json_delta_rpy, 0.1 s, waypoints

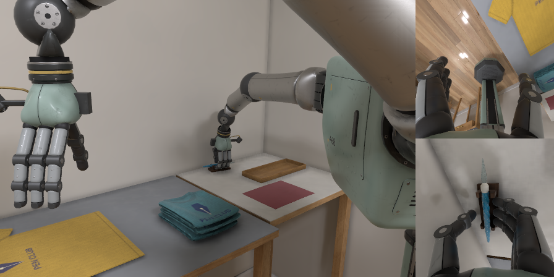R 373 -876 33, 13 -23 -96, -46 85 -26, 31, tips 0 -25 145, 23 23 147, 0 23 147, -23 23 147. L 603 126 335, 0 0 -100, 0 -100 0, 126, tips 0 76 145, 23 -74 147, 0 -74 147, -23 -74 147. Base. Camera 354 606 521, 5 -97 -24, -100 -5 0

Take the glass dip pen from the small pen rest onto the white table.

{"right": {"position": {"x": -0.2, "y": 0.4, "z": -0.4}, "rotation": {"roll": -0.1, "pitch": -0.1, "yaw": 0.0}, "thumb": {"thumb_x": 0.0, "thumb_y": 0.6, "thumb_z": 0.0}, "index": {"index_x": 0.0, "index_y": 1.5, "index_z": 0.6}, "middle": {"middle_x": 0.0, "middle_y": 0.7, "middle_z": 0.6}, "ring": {"ring_x": 0.0, "ring_y": 1.1, "ring_z": 0.4}}, "left": {"position": {"x": 0.0, "y": -0.7, "z": 0.3}, "rotation": {"roll": -0.1, "pitch": -0.1, "yaw": 0.0}}, "base": {"forward": 0.1, "left": 0.2, "turn_left": 0.0}}
